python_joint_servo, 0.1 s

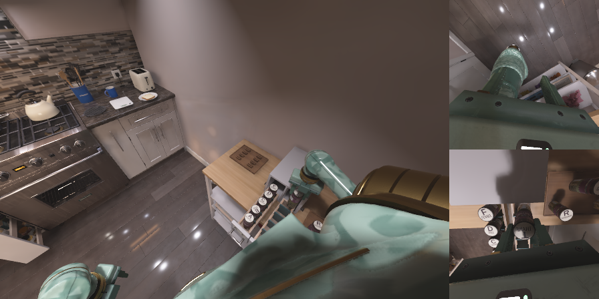R joints -30 32 29 115 82 -121 97, 194 -481 1069, -2 0 -100, -90 -44 2, 40. L joints -8 24 -20 115 61 -121 124, 272 235 1017, 0 0 -100, 82 -57 1, 71. Torso joints 620. Base. Head -31 45. Camera 83 -43 1660, 60 -37 -71, -52 -85 0
right.servo_j([-0.521, 0.555, 0.509, 2.011, 1.423, -2.111, 1.687])
right.gripper.move(0.040)
left.servo_j([-0.136, 0.416, -0.342, 2.011, 1.068, -2.115, 2.162])
left.gripper.move(0.071)
torso.move(0.620)
base.move(0.000, 0.000, 0.000)
head.move(-0.549, 0.782)

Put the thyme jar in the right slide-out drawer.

right.servo_j([-0.497, 0.558, 0.492, 1.989, 1.406, -2.098, 1.679])
right.gripper.move(0.031)
head.move(-0.546, 0.781)
